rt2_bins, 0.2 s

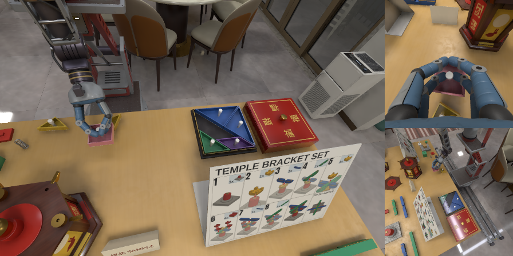R 620 103 126, 73 13 -67, 17 -99 0, 0, tips 18 -7 146, 18 6 146, -18 13 147, -18 -11 147. Base. Camera 955 274 623, -51 21 -83, 21 97 11

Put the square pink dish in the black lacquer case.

0 127 165 128 128 128 147 254 128 128 128 128 128 128 128 128 128 128 128 128 128 128 128
